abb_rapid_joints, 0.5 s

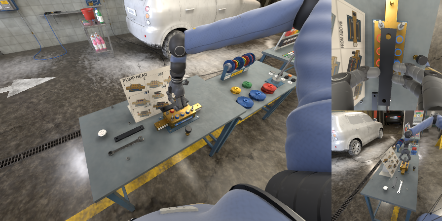R joints 112 42 -119 118 -71 9 -33, 670 -228 139, -1 1 -100, -96 -28 1, 26, tips 0 -26 158, 15 22 160, -15 22 160. Torso joints 719. Base. Head -15 46. Camera 135 -27 695, 67 -18 -72, -26 -97 0
MoveAbsJ [112.2,42.3,-118.6,118.0,-70.8,8.7,-33.1], vmax, fine, tool0;
g_MoveTo 26.2;
Set_thumb [0.0,-26.4,157.8];
Set_index [15.2,22.3,160.0];
Set_middle [-15.2,22.3,159.6];
Set_torso [718.6];
Set_base [0.0,0.0,0.0];
Set_head [-14.9,46.2];

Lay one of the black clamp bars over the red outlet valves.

MoveAbsJ [110.8,43.4,-120.2,113.4,-70.0,7.6,-38.7], vmax, fine, tool0;
g_MoveTo 11.4;
Set_thumb [0.0,-13.6,151.0];
Set_index [15.2,11.9,155.4];
Set_middle [-15.2,11.8,155.5];
Set_torso [720.2];
